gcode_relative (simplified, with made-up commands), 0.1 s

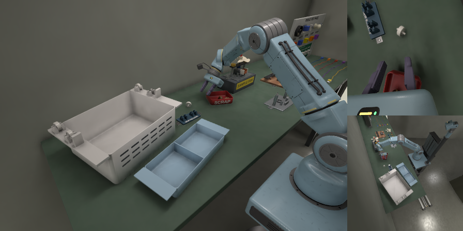R 655 -75 952, 9 64 -77, 99 -15 -1, 42. Base. Camera 64 621 1387, 64 -54 -55, -64 -77 0

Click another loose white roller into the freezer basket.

G91 G1 X3.3 Y10.6 Z0.2 A0.2 B0.0 C4.1 S41.7
